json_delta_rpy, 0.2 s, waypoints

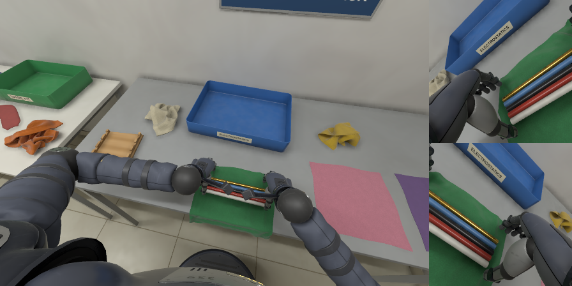R 387 -126 52, 0 0 -100, 100 0 0, 83, tips 15 -2 124, 21 96 126, 3 96 125, -13 97 122, -27 94 108. L 402 86 52, 0 0 -100, -99 12 0, 84, tips 15 2 125, 21 -97 126, 4 -96 125, -13 -96 122, -27 -94 107. Base. Head 10 52. Camera 124 13 641, 61 11 -79, 17 -98 0

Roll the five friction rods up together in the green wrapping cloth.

{"right": {"position": {"x": -0.3, "y": 0.2, "z": -0.5}, "rotation": {"roll": -0.1, "pitch": 0.3, "yaw": 0.0}, "thumb": {"thumb_x": 0.1, "thumb_y": 0.8, "thumb_z": 0.1}, "index": {"index_x": -0.1, "index_y": -0.7, "index_z": 0.0}, "middle": {"middle_x": 0.1, "middle_y": -0.7, "middle_z": 0.0}, "ring": {"ring_x": 0.0, "ring_y": -0.5, "ring_z": 0.0}, "little": {"little_x": -0.8, "little_y": 3.4, "little_z": -1.7}}, "left": {"position": {"x": 0.1, "y": 0.2, "z": -0.1}, "rotation": {"roll": 0.2, "pitch": -0.1, "yaw": 0.3}, "thumb": {"thumb_x": 0.1, "thumb_y": -0.7, "thumb_z": 0.0}, "index": {"index_x": -0.1, "index_y": 0.5, "index_z": 0.0}, "middle": {"middle_x": 0.0, "middle_y": 0.2, "middle_z": 0.0}, "ring": {"ring_x": 0.1, "ring_y": 0.4, "ring_z": 0.0}, "little": {"little_x": -0.7, "little_y": -3.3, "little_z": -1.6}}, "base": {"forward": 0.1, "left": 0.0, "turn_left": 0.0}, "head": {"pan": 0.1, "tilt": 0.0}}
